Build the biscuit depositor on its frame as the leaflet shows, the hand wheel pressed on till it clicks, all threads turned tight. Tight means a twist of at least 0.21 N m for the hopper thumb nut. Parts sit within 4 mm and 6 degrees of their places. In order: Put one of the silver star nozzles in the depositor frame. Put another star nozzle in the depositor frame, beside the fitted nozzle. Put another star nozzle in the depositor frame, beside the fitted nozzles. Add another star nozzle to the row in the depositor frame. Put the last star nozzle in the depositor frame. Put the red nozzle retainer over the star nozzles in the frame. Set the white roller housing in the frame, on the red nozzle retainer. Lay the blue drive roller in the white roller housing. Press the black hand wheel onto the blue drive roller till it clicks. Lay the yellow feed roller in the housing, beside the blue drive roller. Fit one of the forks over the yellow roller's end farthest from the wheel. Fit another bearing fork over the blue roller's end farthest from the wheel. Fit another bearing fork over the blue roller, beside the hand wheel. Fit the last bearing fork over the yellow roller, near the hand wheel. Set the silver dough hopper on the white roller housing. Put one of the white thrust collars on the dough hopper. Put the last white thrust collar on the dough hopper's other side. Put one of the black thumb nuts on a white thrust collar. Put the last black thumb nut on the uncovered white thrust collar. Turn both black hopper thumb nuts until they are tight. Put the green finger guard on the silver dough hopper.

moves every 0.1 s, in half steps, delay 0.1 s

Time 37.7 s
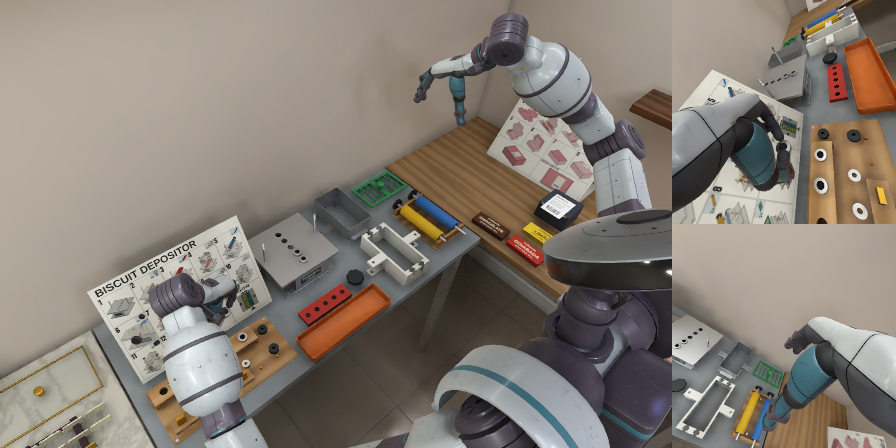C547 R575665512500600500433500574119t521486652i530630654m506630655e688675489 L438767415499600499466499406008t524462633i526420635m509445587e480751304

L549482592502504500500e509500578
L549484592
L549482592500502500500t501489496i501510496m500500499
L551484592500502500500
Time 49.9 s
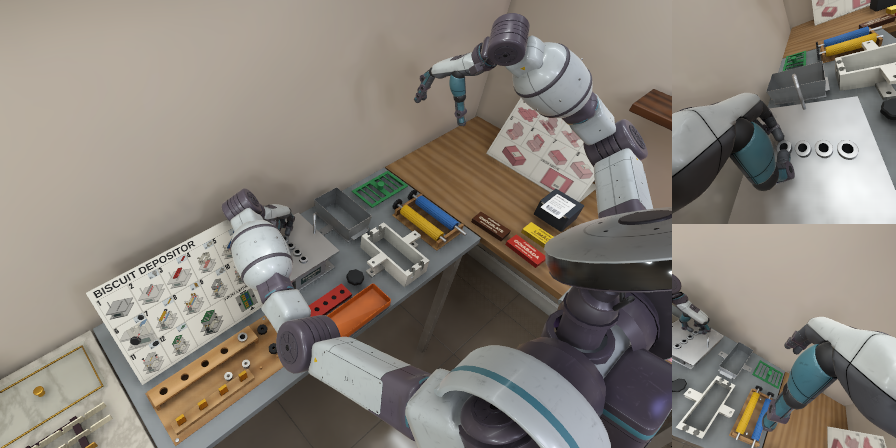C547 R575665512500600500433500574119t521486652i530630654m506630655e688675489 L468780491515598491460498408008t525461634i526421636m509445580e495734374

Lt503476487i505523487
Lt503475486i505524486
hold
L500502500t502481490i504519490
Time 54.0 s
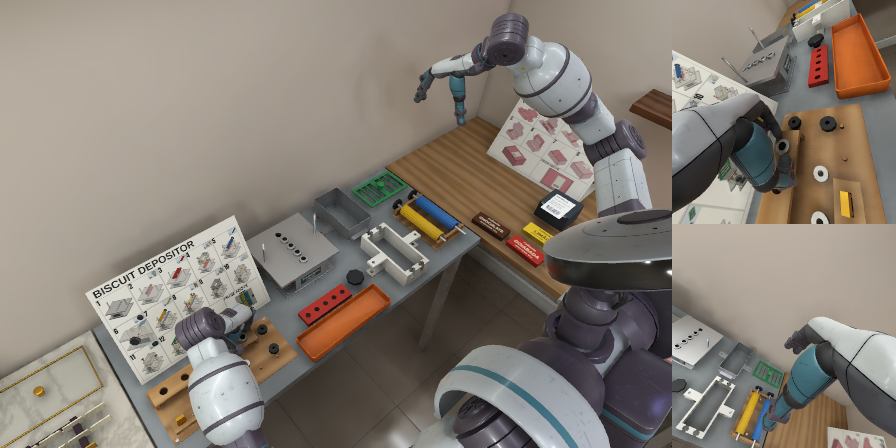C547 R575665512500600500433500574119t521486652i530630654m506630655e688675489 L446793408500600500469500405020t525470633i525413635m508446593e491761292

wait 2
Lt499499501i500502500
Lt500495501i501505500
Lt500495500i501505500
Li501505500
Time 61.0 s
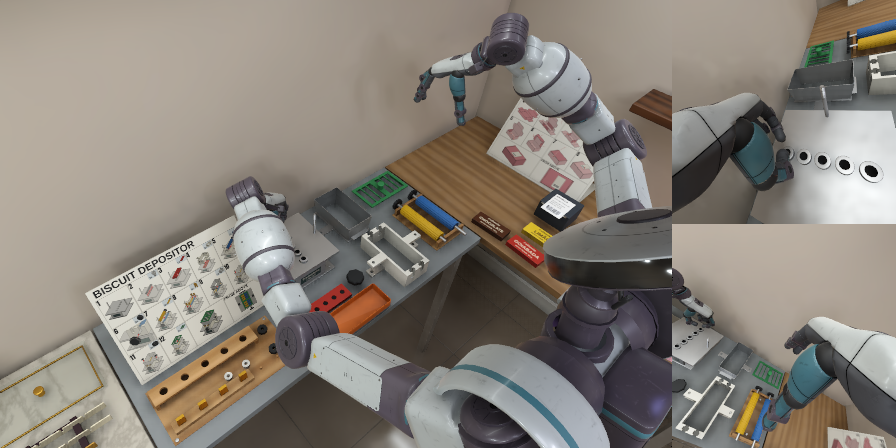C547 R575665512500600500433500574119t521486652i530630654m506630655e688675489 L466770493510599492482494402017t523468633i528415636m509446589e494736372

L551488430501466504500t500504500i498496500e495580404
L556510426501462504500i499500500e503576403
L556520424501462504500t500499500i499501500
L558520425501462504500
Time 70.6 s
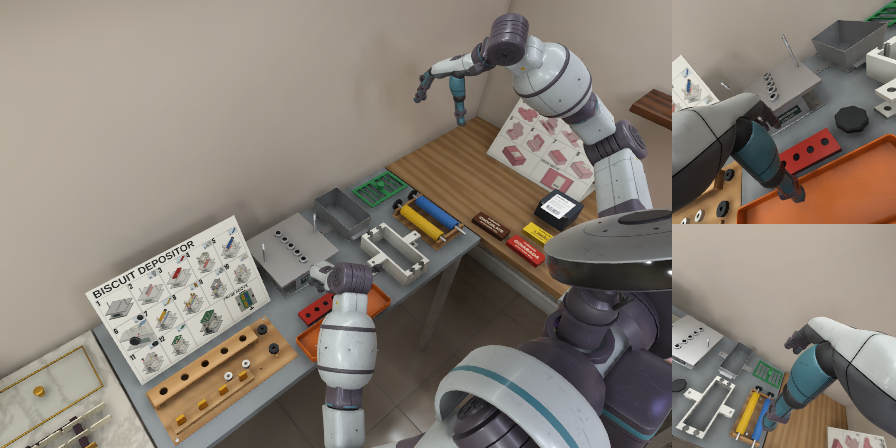C547 R575665512500600500433500574119t521486652i530630654m506630655e688675489 L504785442499600501566502425074t522507653i522379655m509445593e519780318

Lt500490500i500510500
Lt500490500i500510500
Lt500489500i500510500
Lt500489500i500505500
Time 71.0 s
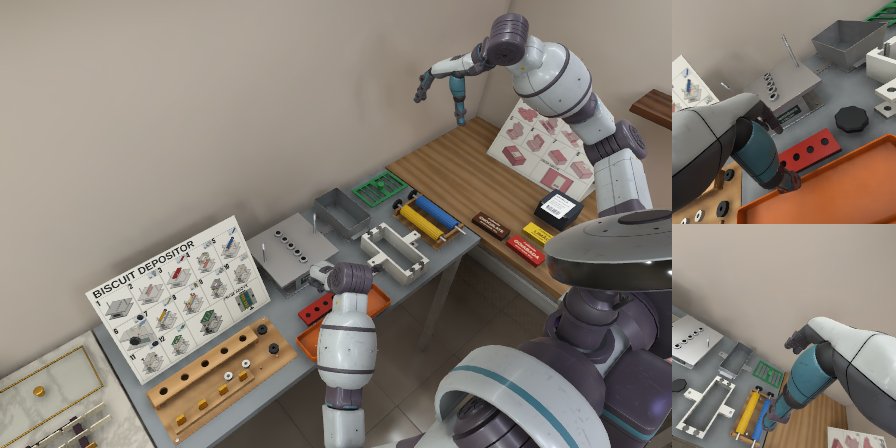C547 R575665512500600500433500574119t521486652i530630654m506630655e688675489 L504785442499600501566502425053t522492653i522393655m509445593e519780318

Lt500497500i500505500
Lt500498500i500505500
Lt500502500i500501500
Lt500488499i501511499m500500498
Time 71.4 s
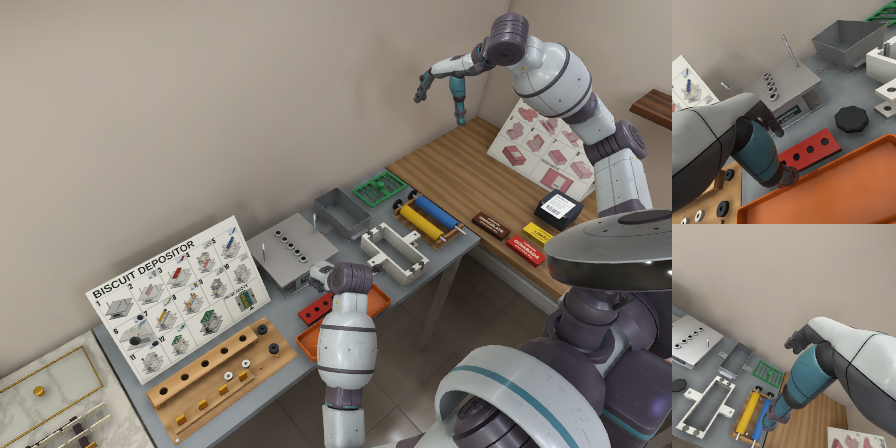C547 R575665512500600500433500574119t521486652i530630654m506630655e688675489 L504785442499600501566502425041t522484653i522401655m509445593e519780318

Lt500499500i500501500m500501500
Lt499500500
L500504502t499503500m500500501
L500520502498500500500
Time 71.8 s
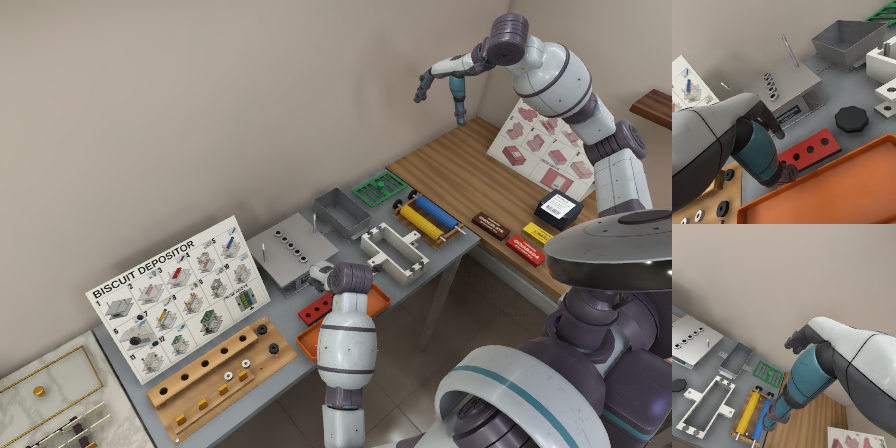C547 R575665512500600500433500574119t521486652i530630654m506630655e688675489 L504785442499600501566502425035t522481653i522404655m509446593e519780318

L501536504
L497540508
L493534511
L491536509
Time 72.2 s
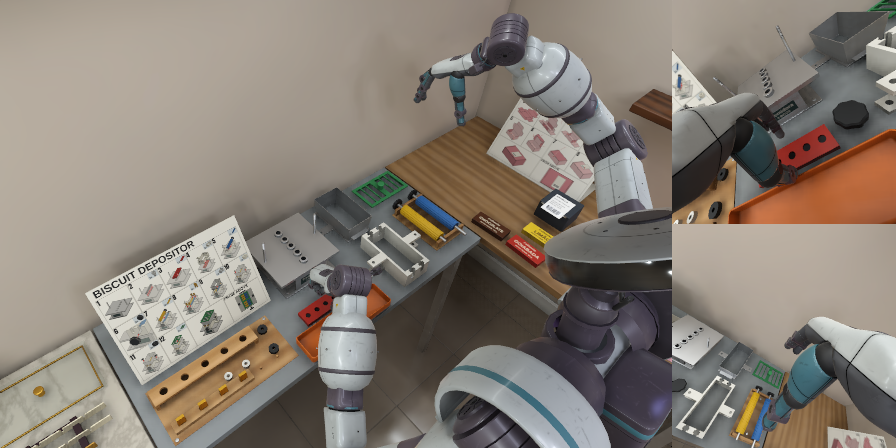C547 R575665512500600500433500574119t521486652i530630654m506630655e688675489 L504790443499600500566501425038t520483653i522403655m509446593e520780318

L493544505t502496501
L494548503t503494501
L494552503t503492501
Lt504491501
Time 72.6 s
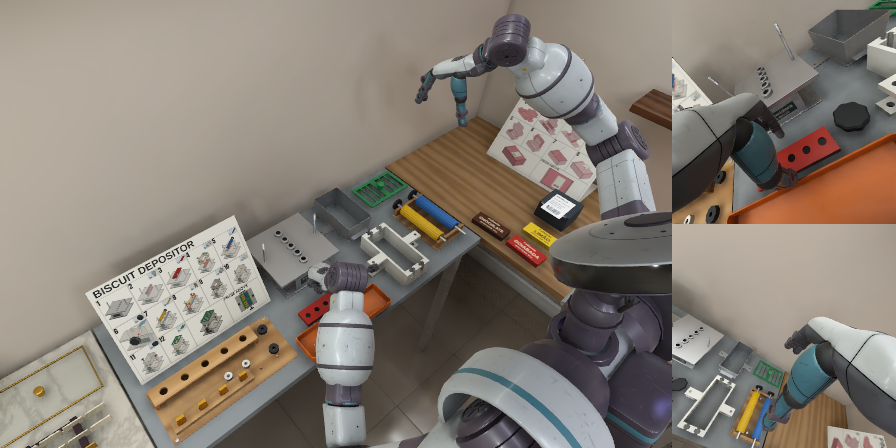C547 R576666511500600500433500574119t521486652i530630654m506630655e688675488 L504790444503600498566497425042t519487653i522403655m509446593e520779321

Lt505489501
Lt505488501
Lt506487501
L496542501t506486501
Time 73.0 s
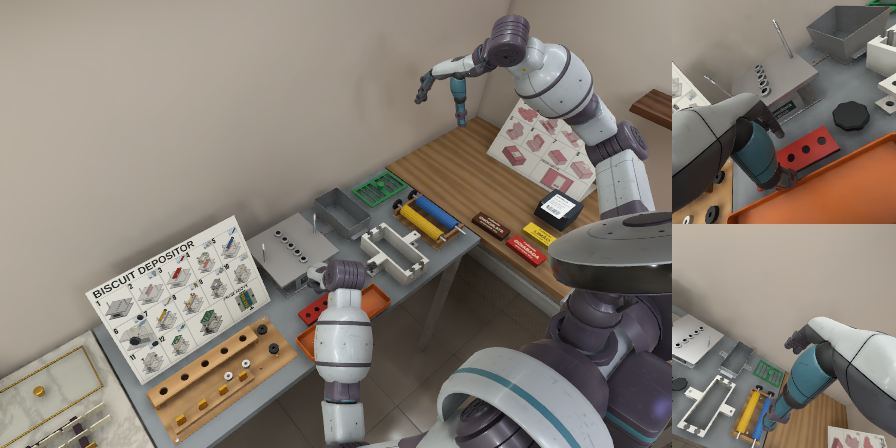C547 R575666511500600500433500574119t521486652i530630654m506630655e688675489 L504790444504600496565494425042t519486653i522403655m509446593e520779322

L496524501t506485501
L494504503t506485500
L493488507t506486500
L493478507t504493499
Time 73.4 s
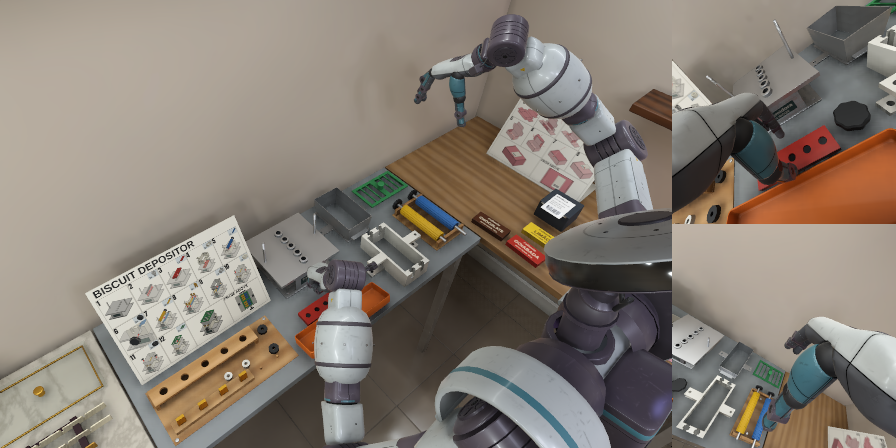C547 R575666512500600500433500574119t521486652i530630654m506630655e688675489 L503790444503600497566496425030t524475654i522403655m509446593e520780321

L496478503t498506500
L502492498t496509500
Lt497508500
Lt498504500
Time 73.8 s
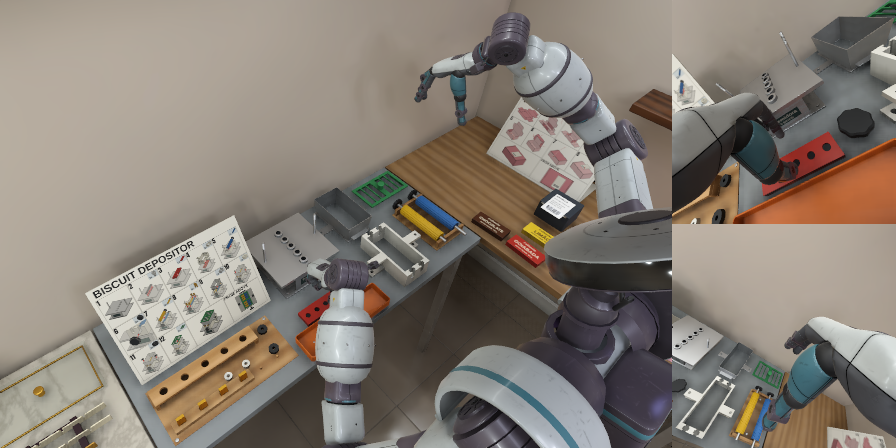C547 R575665511500600500433500574119t521486652i530630654m506630655e688675489 L502787445499600500566501425033t523478653i522403655m509446593e520780321

Lt499502500
hold
L500506498
L500506498
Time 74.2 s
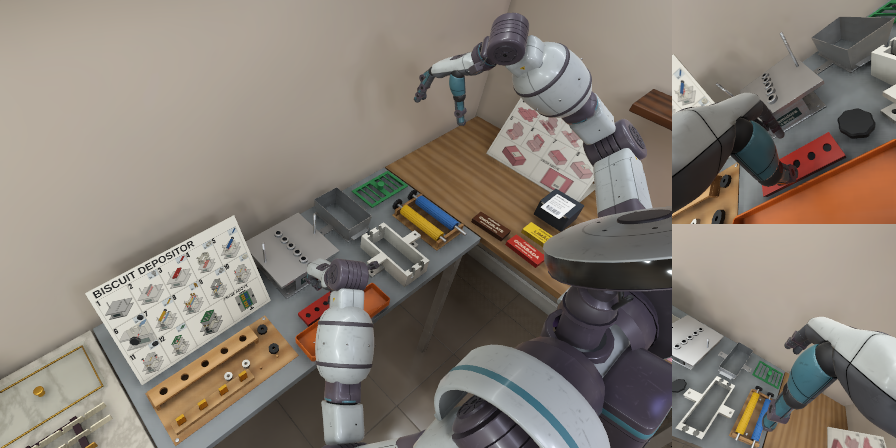C547 R575665512500600500433500574119t521486652i530630654m506630655e688674489 L502787445499600501566501425036t521481653i522403655m509446593e520780320

hold
hold
L502508500t500499500i500501500
L504510497t500495500i500504500
L505510495t500492500i500507500
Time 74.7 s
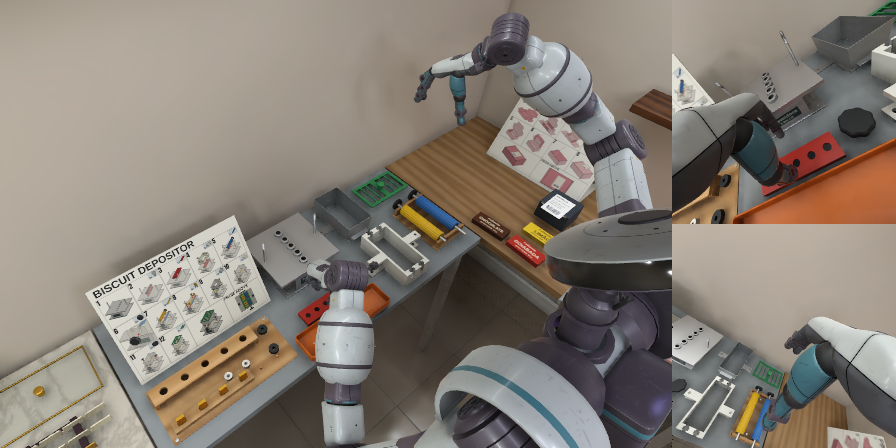C547 R575665512500600500433500574119t521486652i530630654m506630655e688675489 L502788445499600501566501425035t521480653i522403655m509446593e520780320

L505508495t500490500i501510500
L505510495t500489500i501511500
L503510495t500489500i501511500
L503508495t500497499i500504499m500500499
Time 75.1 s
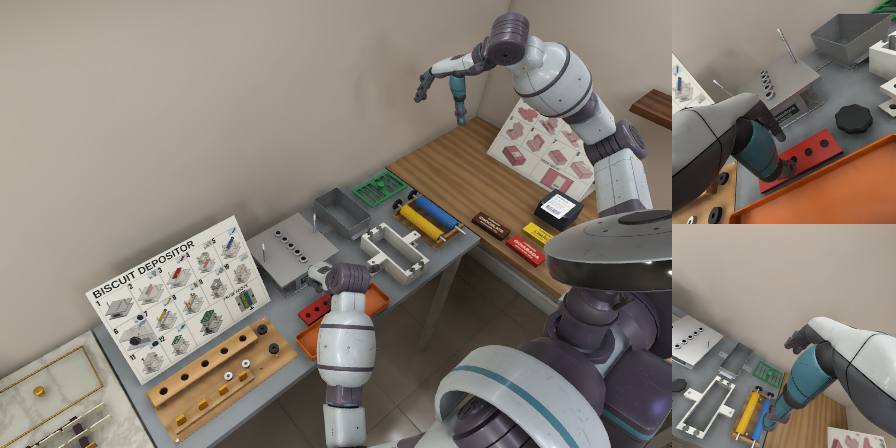C547 R575665512500600500433500574119t521486652i530630654m506630655e688675489 L503789444499600501566501425020t522470654i523414655m509446593e521780319

L503508495t501485496i502516496m500500497
L503508495t500499500i500502500m499500500
L503510495t500500501m500500501e497500494
L505508495t500493499i501506499m500500499e497500494
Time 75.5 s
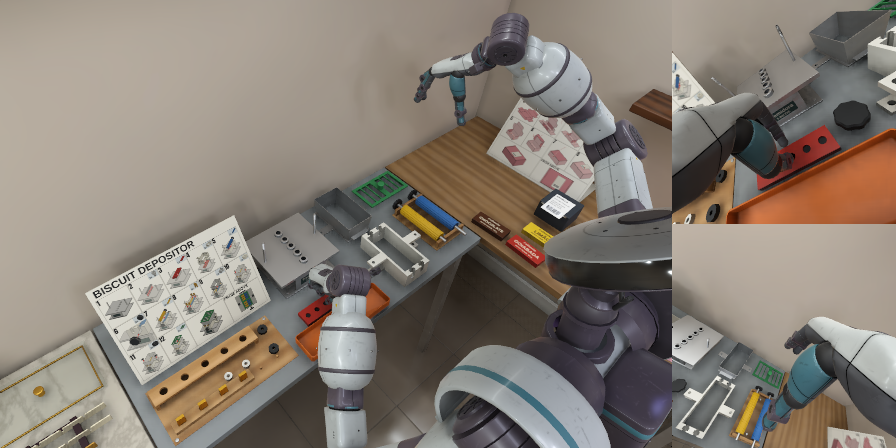C547 R575665512500600500433500574119t521486652i530630654m506630655e688675489 L504791443499600501566501425002t522458652i524427653m508446591e521781317

L505510495t500502501i500498501m500500501
L505510495t500493498i501506498m500500499
L503510495t499505501i499495501m500500501
L504510497i499496501
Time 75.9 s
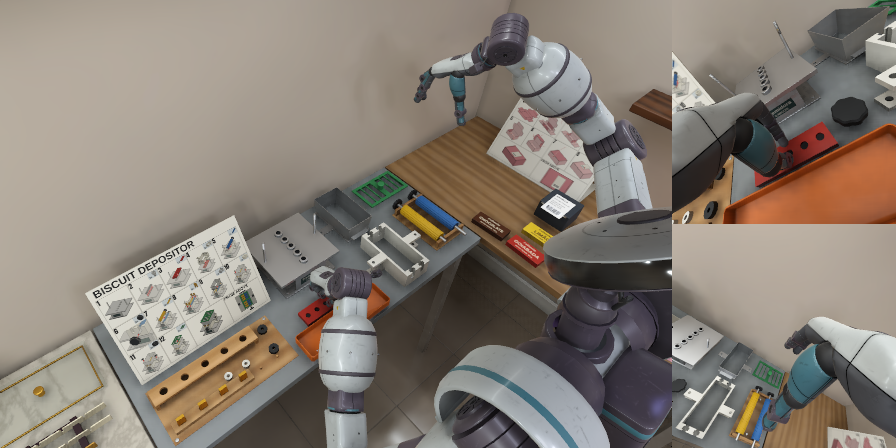C547 R575665512500600500433500574119t521486652i530630654m506630655e688675489 L505792443499600501566501425002t522458653i524426654m508446592e521781316

L500510500
L498508502
L495506505498500500500
L491506511t501502500
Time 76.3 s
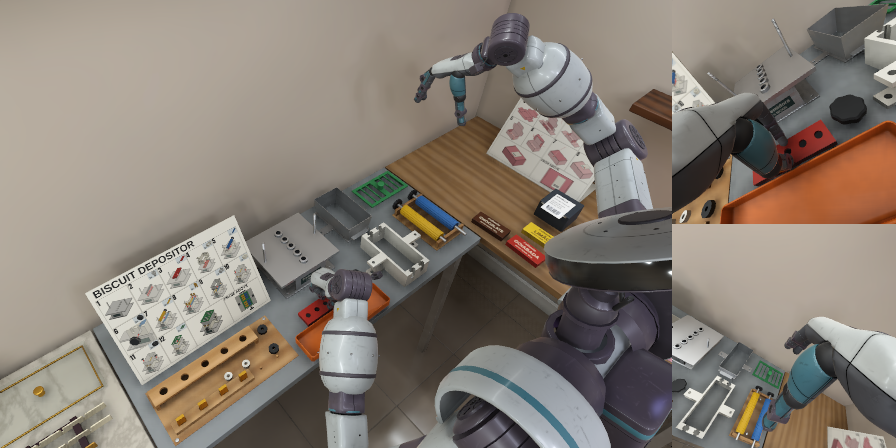C547 R575665512500600500433500574119t521486652i530630654m506630655e688675489 L505793442499600501566501425007t521461653i523423655m508446593e521781316

L486506516t500501500
L486506516
L487506512
L491502507t501497500
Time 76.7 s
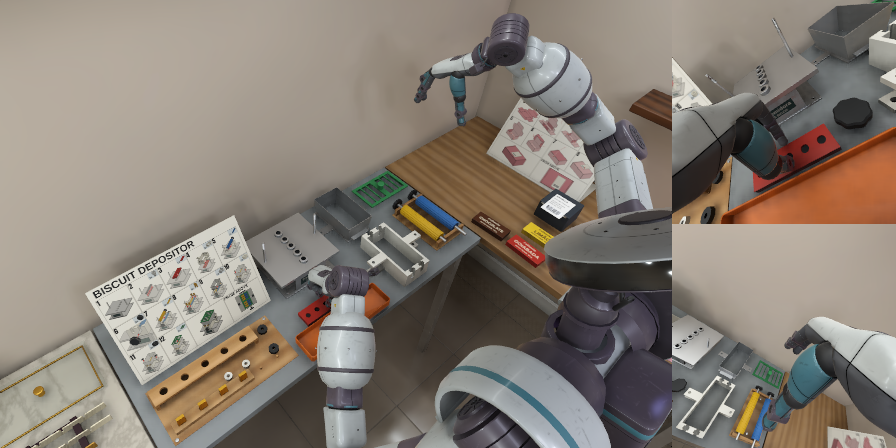C547 R575665512500600500433500574119t521486652i530630654m506630655e688675489 L503793445499600500566500425011t521465653i523422655m508446593e521781318

L496498503
L500492500t501496500
L504488497t500498500
L504490497t499500500
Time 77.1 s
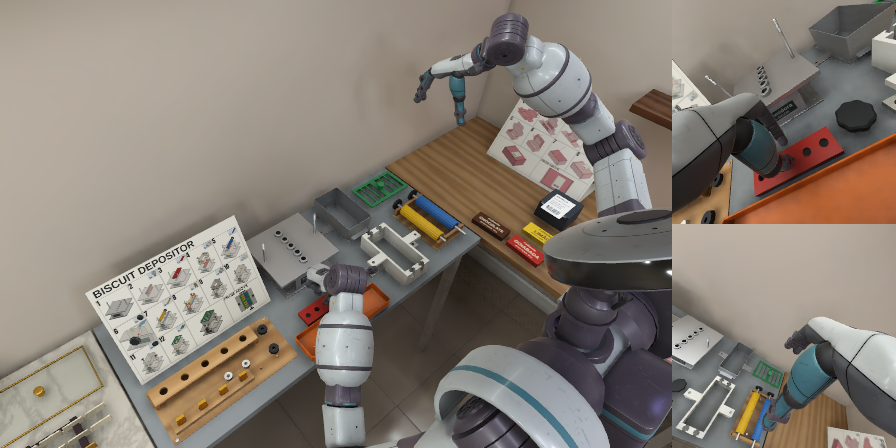C547 R575665512500600500433500574119t521486652i530630654m506630655e688675489 L502792446499600500566500425007t522461653i523422655m508446593e520780319

hold
Lt500501500
hold
hold
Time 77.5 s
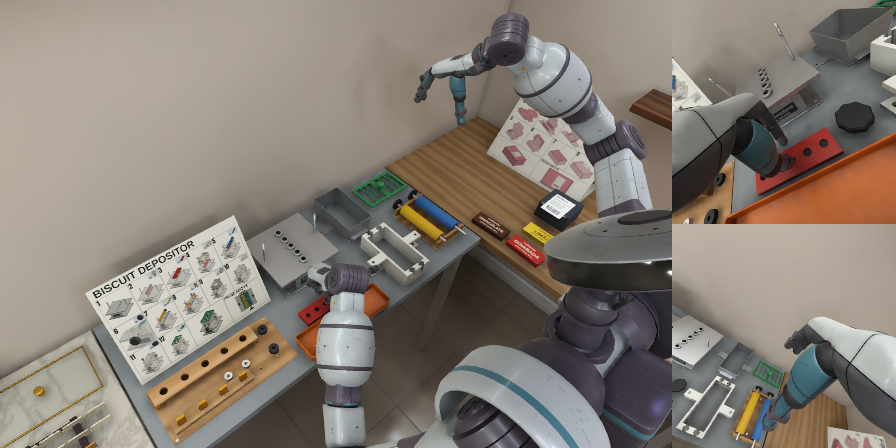C547 R575665512500600500433500574119t521486652i530630654m506630655e688675489 L503791445499600500566501425008t521462653i523422655m508446593e520780319

hold
L500498498
hold
L500498500
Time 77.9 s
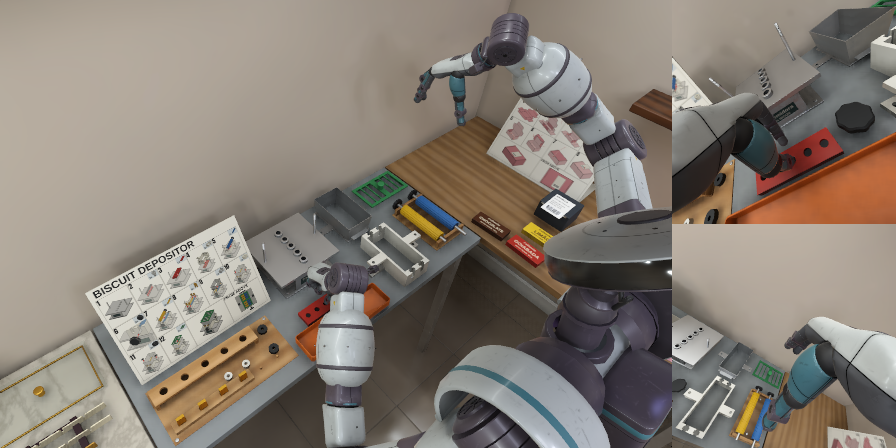C547 R575665512500600500433500574119t521486652i530630654m506630655e688675489 L502791445499600500566501425008t521462653i523422655m508446593e520780319

hold
hold
hold
L500504500509500507500
L500506502518498516500
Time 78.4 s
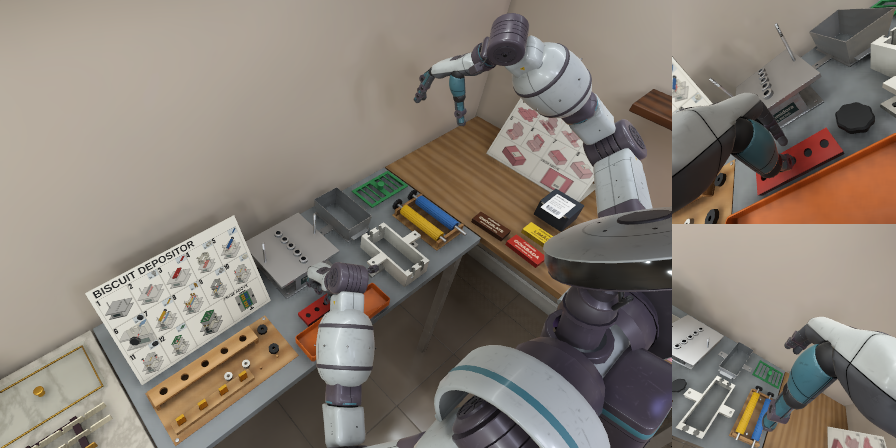C547 R575665512500600500433500574119t521486652i530630654m506630655e688675489 L502791446498600501566502425008t521462653i523422655m508446593e520780319

L504510497521498519500
L506508497521500517500
L501510496516502512500
L500508498509500507500
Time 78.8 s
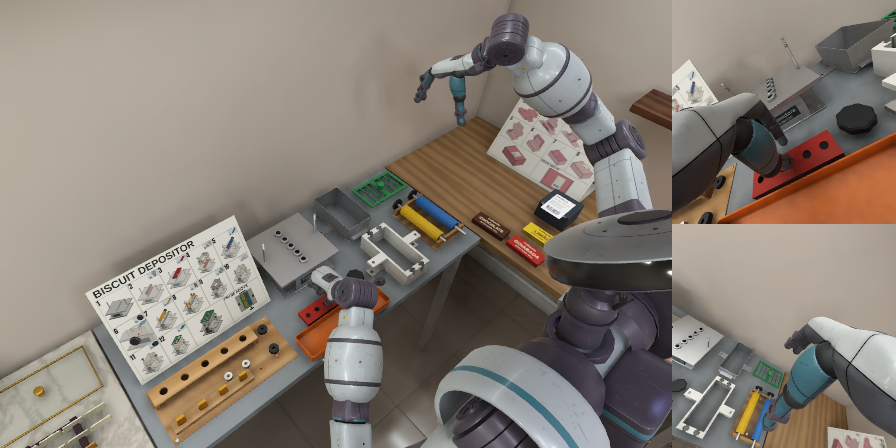C547 R575665512500600500433500574119t521486652i530630654m506630655e688675489 L502793446486598516565521427008t522462653i523422655m508446593e524783309

L499506504
L495504509
L489500512
L488500514e487494510
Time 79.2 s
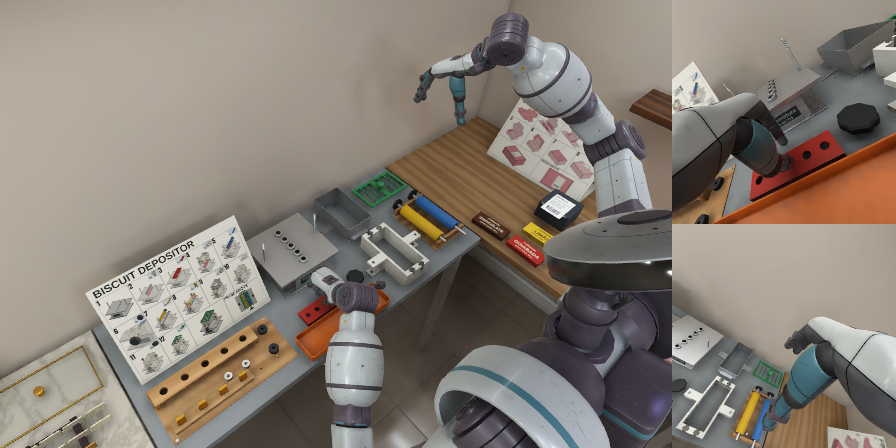C547 R575665512500600500433500574119t521486652i530630654m506630655e688675489 L501793447484597517565523427008t521462653i523422655m508446593e525783309

L488500514
L487500512
L493496507
L498492502
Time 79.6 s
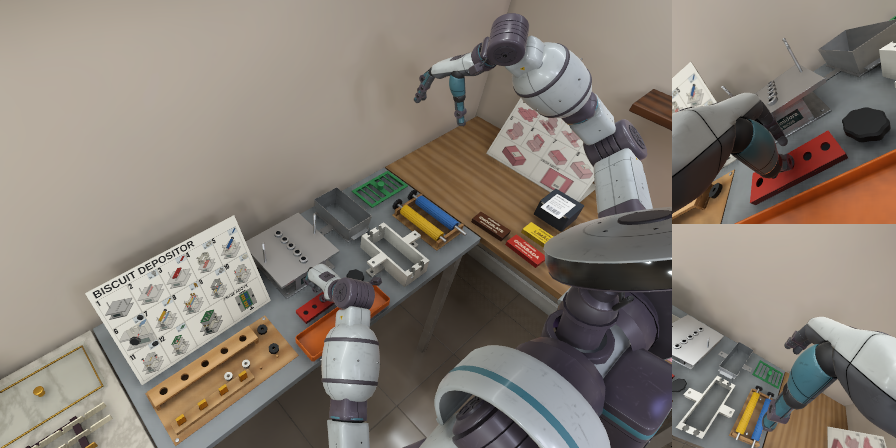C547 R575665512500600500433500574119t521486652i530630654m506630655e688675489 L499793449484597517565523427008t521462653i523422655m508446593e522782311

L505488495493500495500
L509488491486502488500
L509492489482502484500
L509498489482500484500
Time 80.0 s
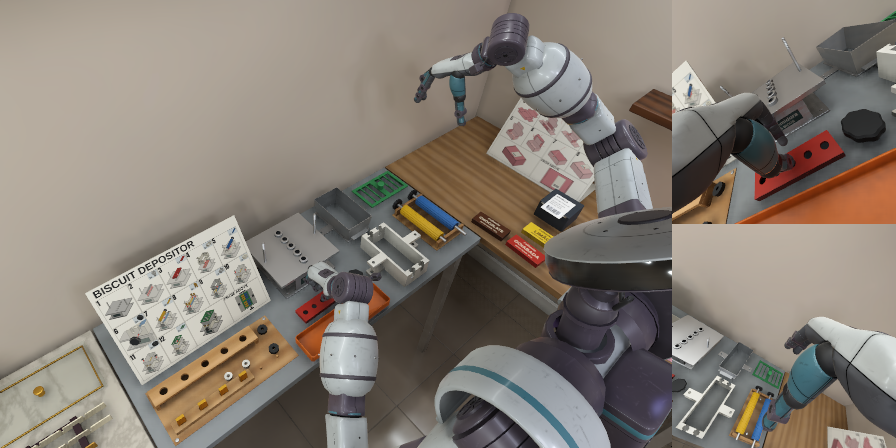C547 R575665512500600500433500574119t521486652i530630654m506630655e688675489 L501791448491599509565513425008t521462653i523422655m508446593e521781315

L509500489484500486500
L507500491488500489500
L503500495493500495500
L502500498
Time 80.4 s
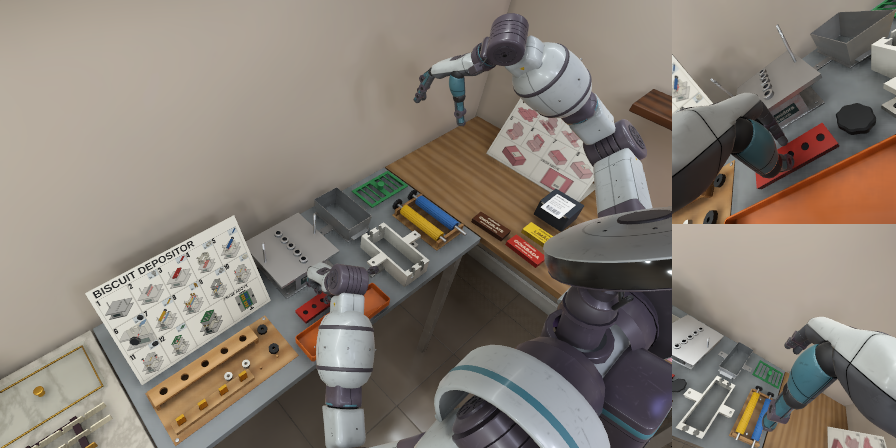C547 R575665512500600500433500574119t521486652i530630654m506630655e688675489 L502791445499600501566501425008t521462653i523422655m508446593e520780319

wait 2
Lt500502500i500498500
Lt500505500i499495500
Lt500508500i499492500
Lt500510500i499490500
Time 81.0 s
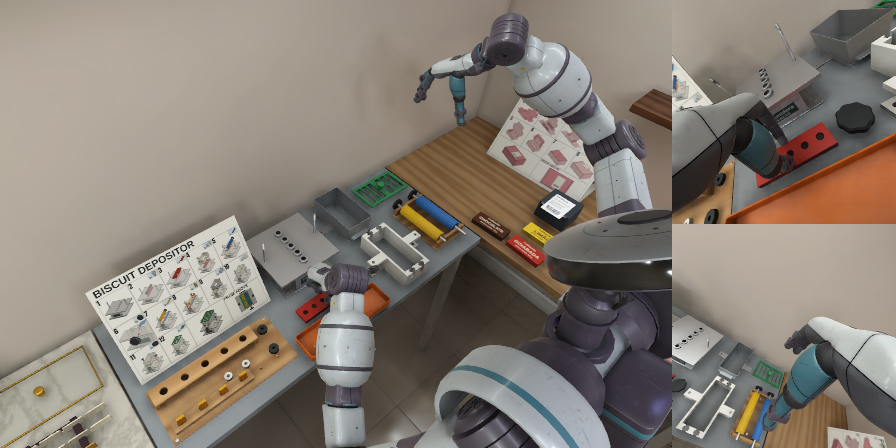C547 R575665512500600500433500574119t521486652i530630654m506630655e688675489 L502791445499600500566501425011t521464653i523420655m509446593e520780319

Lt500511500i499489500
Lt500511500i499489500
hold
hold
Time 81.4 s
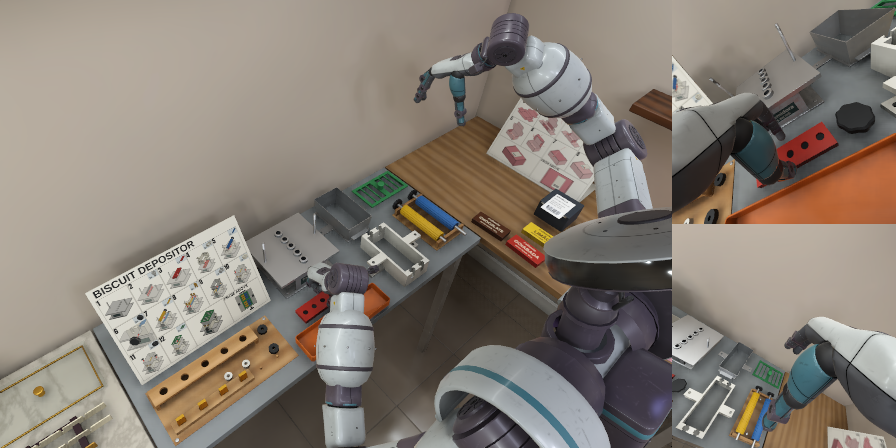C547 R575665512500600500433500574119t521486652i530630654m506630655e688675489 L502791445499600500566501425033t521478653i522405655m509446593e520780319

hold
hold
L500502500
L500506500500498500500
L502512498500496500500
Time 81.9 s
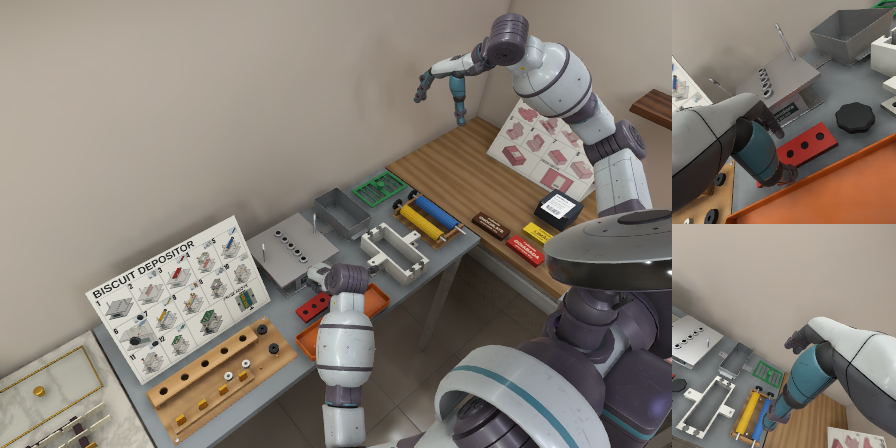C547 R575665512500600500433500574119t521486652i530630654m506630655e688675489 L502791445499600500566501425036t521481653i522403655m509446593e520780319

L502516500500496500500
L498514500
L496512503
L496512503
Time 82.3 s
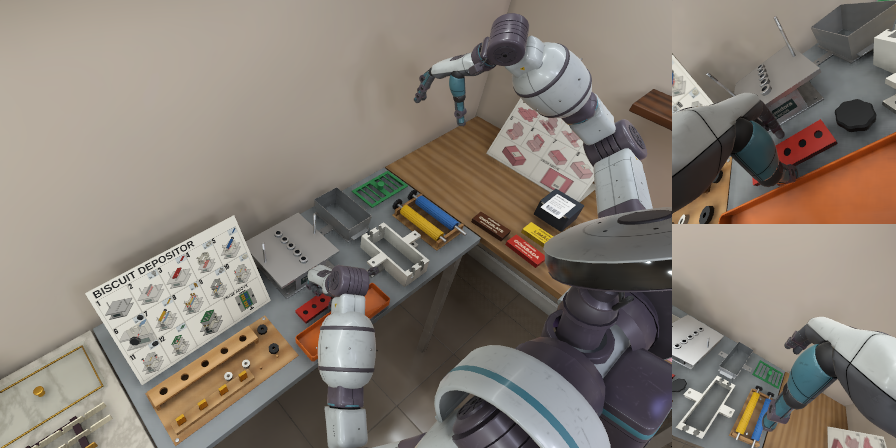C547 R575665512500600500433500574119t521486652i530630654m506630655e688675489 L503794445499600500568501426036t521481653i522403655m509446593e522781318

L498510502
L497508505
L498506502
L498504502
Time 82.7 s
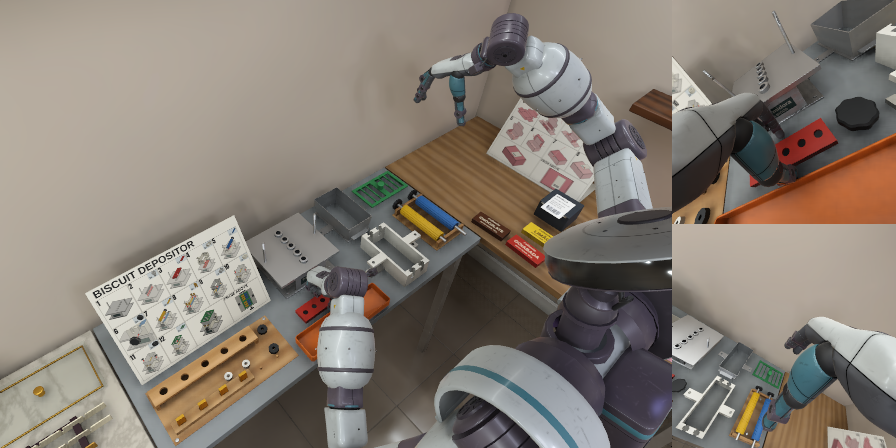C547 R575665512500600500433500574119t521486652i530630654m506630655e688675489 L502796446499600500568501427036t521481653i522403655m509446593e522781318

hold
hold
hold
Lt500498500i500504500
Li500505500
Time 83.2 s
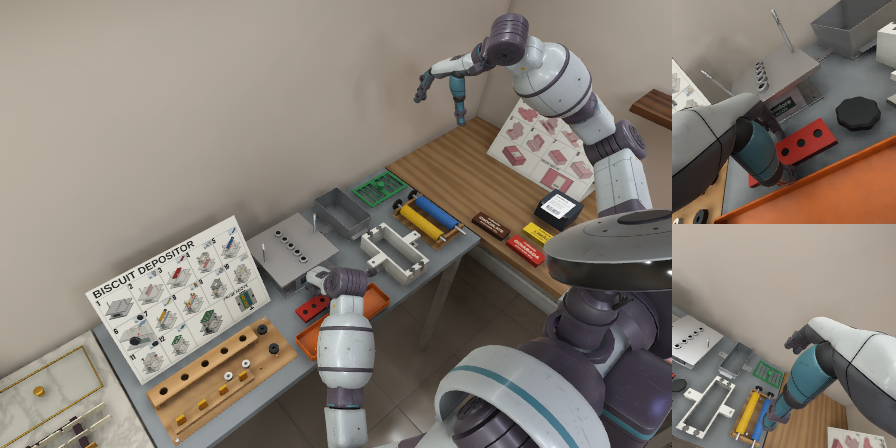C547 R575665512500600500433500574119t521486652i530630654m506630655e688675489 L502797446499600500568501427036t521481653i522403655m509446593e522781318

Li500505500
Li500505500
Li500505500
Li501505500
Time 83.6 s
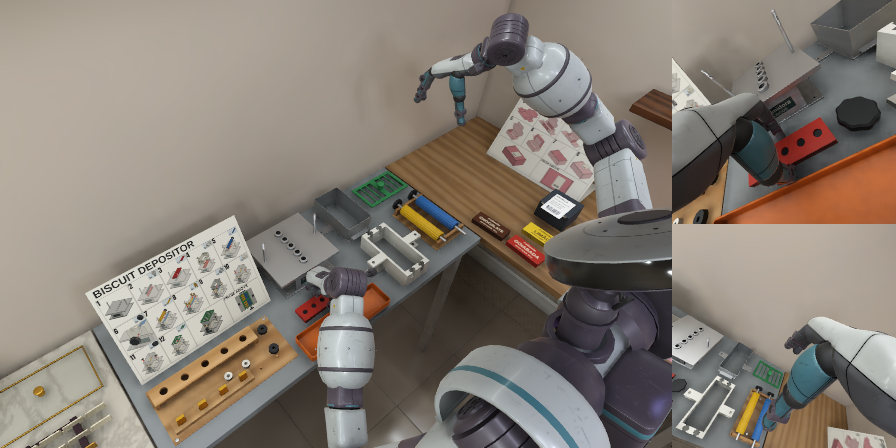C547 R575665512500600500433500574119t521486652i530630654m506630655e688675489 L502797446499600500568501427032t521480653i522409655m509446593e522781318

Lt501493499i501506499m500500499
Lt501485498i502512498m500500496
Lt501479497i502518496
Lm500500496
Lt502479496i503520495m500500496
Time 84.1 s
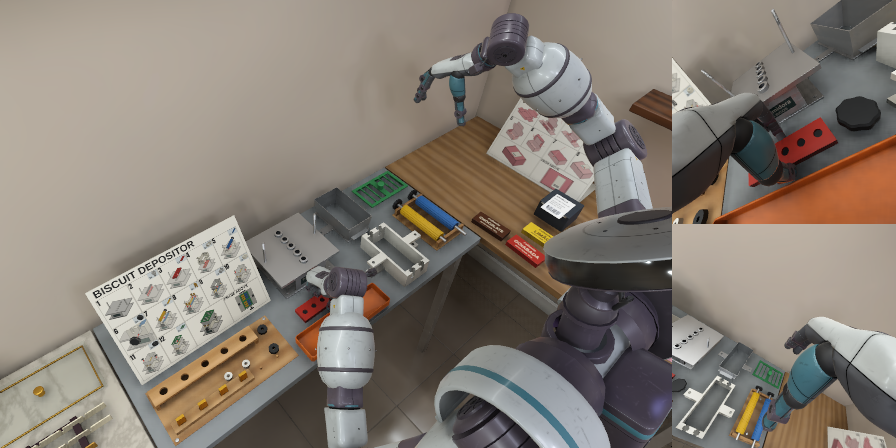C547 R575665512500600500433500574119t521486652i530630654m506630655e688675489 L502797446499600500568501427029t521478653i522411655m509446589e522781318

Lm500500496
L500486500m500500496
L500462500
L500432502500504500500m500500496e477486521
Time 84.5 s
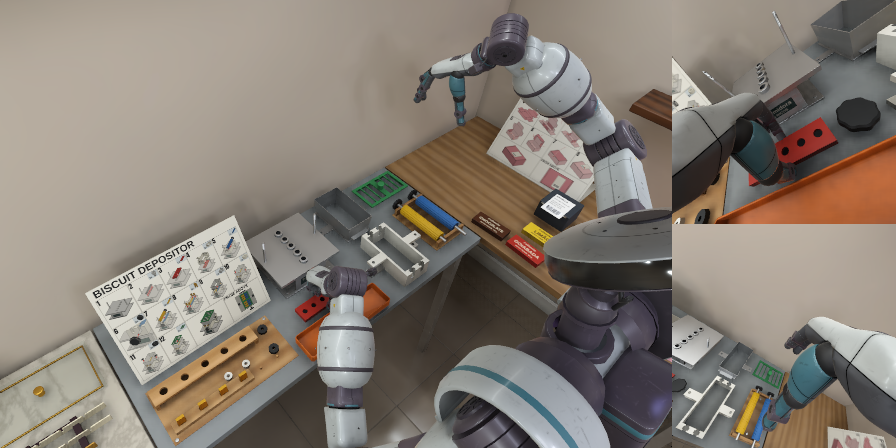C547 R575665512500600500433500574119t521486652i530630654m506630655e688675489 L502795446499600500568501426029t521477653i523411655m509445584e522781319

L500410502500508500500e464478531
L499406504500516500500m500500497
L497416508498526500500m500499498
L496434513498534500500
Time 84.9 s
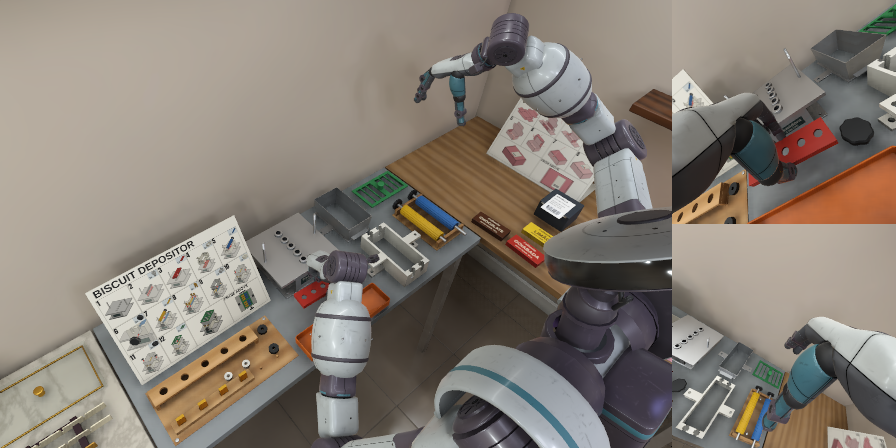C547 R575665512500600500433500574119t521486652i530630654m506630655e688675489 L502777447498600501561502421029t521477653i523411655m509445580e516777324

L496456515500536498500
L496476515500536498500
L496486513500538498500
L496492515500538500500
